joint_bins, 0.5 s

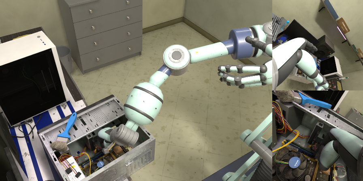R joints 81 28 -117 56 -121 73 -50, 681 -378 708, 15 -4 -99, 12 -99 6, 0, tips 21 44 80, 17 48 125, 6 44 74, -10 40 66. L joints 93 15 -53 133 -133 95 -18, 397 -107 1241, 23 -96 -18, -92 -27 27, 96, tips 15 12 123, 21 -106 124, 4 -106 125, -13 -107 122. Torso joints 323. Camera 849 216 1598, -35 -64 -68, -87 49 -1

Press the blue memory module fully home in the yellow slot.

126 126 128 123 127 126 128 0 128 128 128 128 128 128 128 128 128 128 128 128 128 128 128 128 128 128 128 255 128 128 128 128 128 128 128 128 128 128 128 128 128
